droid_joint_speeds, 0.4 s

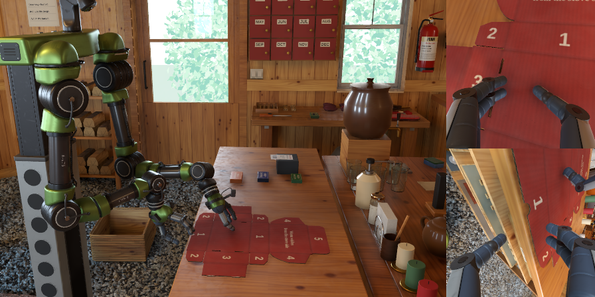R joints -45 -14 113 -3 -97 56, 388 -33 829, 68 -13 -72, 71 -14 69, 64, tips 0 -32 145, 12 49 147, -12 49 147. L joints -19 2 98 19 -65 100, 567 69 844, 48 21 -85, 12 -98 -17, 42, tips 0 29 144, 12 -30 147, -12 -30 147. Torso joints 654. Base. Camera 716 -1502 1650, -11 95 -30, 99 11 -1

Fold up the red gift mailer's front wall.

[0.00, 0.00, 0.00, 0.00, 0.00, 0.00, 0.63, 0.000, 0.004, 0.000, 0.000, -0.047, 0.000, 0.000, -0.047, 0.000, 0.00, 0.00, 0.00, 0.00, 0.00, 0.00, 0.61, 0.000, 0.008, 0.004, 0.000, 0.000, 0.000, 0.000, 0.000, 0.000, 0.000, 0.000, 0.000, 0.000]
